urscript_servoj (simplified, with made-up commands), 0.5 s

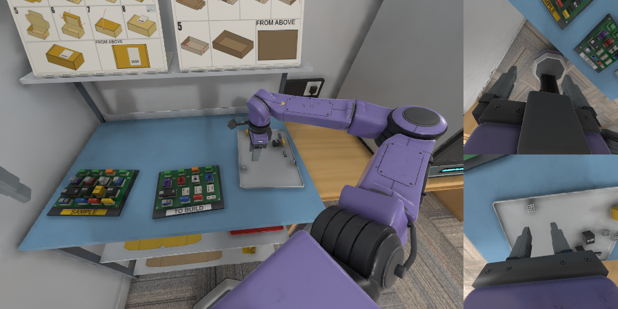R joints 147 78 31 115 68 100 -59, 433 -377 78, 1 1 -100, 86 -51 0, 40. L joints 152 43 54 100 -8 -118 84, 441 210 309, 0 0 -100, 0 -100 0, 94. Torso joints 656. Base. Head -35 48. Camera 114 -46 571, 55 -39 -74, -58 -82 0
right: servoj([2.5739, 1.3593, 0.5330, 2.0117, 1.1855, 1.7374, -1.0299])
right: rq_move(147)
left: servoj([2.6615, 0.7552, 0.9374, 1.7501, -0.1361, -2.0517, 1.4705])
left: rq_move(0)
set_torso([0.656])
set_base([0.000, 0.000, 0.0000])
set_head([-0.6156, 0.8348])

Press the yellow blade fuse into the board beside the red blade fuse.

right: servoj([2.7013, 1.5166, 0.4351, 1.6853, 1.0085, 1.8956, -1.4691])
set_base([0.000, 0.000, -0.0001])
